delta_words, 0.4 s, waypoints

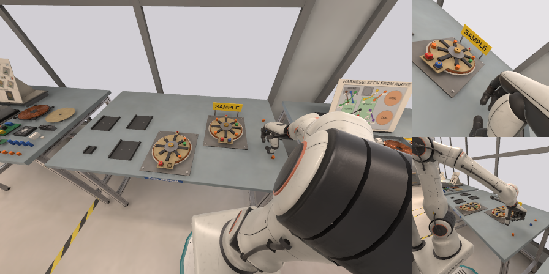R 319 571 469, -1 100 1, -4 -1 100, 15, tips 25 40 154, 25 93 157, 9 61 106, -14 57 94, -31 56 84. Base. Head -8 47. Camera 631, 0 73 68, 100 0 0

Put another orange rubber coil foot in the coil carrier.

R right 51 down 21 near 37 tipnear 1 ccw 6 open 1t500500500i500500500m500500500r500500500l500500500 B500500500 E501500
